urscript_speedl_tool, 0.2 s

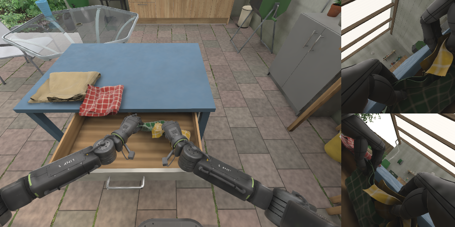R -27 548 369, -27 77 58, -33 -64 69, 0, tips 12 29 105, 17 42 105, 2 41 106, -11 38 102, -23 40 92. L -132 548 392, 27 77 58, -33 64 -70, 0, tips 13 -31 105, 15 -44 106, 3 -42 106, -11 -39 103, -23 -74 92. Base. Head 0 50. Camera 1338, 0 77 64, 100 0 0

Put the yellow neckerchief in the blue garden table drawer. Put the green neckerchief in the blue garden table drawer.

speedl(in_tool([0.026, -0.043, -0.006, 0.23, 0.05, -0.04]), a=5) # right
rq_move(255) # right
set_thumb([0.000, 0.000, 0.000]) # right
set_index([0.000, 0.000, 0.000]) # right
set_middle([0.000, 0.000, 0.000]) # right
set_ring([0.000, 0.000, 0.000]) # right
set_little([0.000, 0.000, 0.000]) # right
speedl(in_tool([0.016, 0.045, -0.010, -0.22, 0.03, 0.05]), a=5) # left
rq_move(255) # left
set_thumb([0.000, 0.000, 0.000]) # left
set_index([0.000, 0.000, 0.000]) # left
set_middle([0.000, 0.000, 0.000]) # left
set_ring([0.000, 0.000, 0.000]) # left
set_little([0.000, 0.000, 0.000]) # left
set_base([0.000, 0.000, 0.00])
set_head([0.00, 0.00])
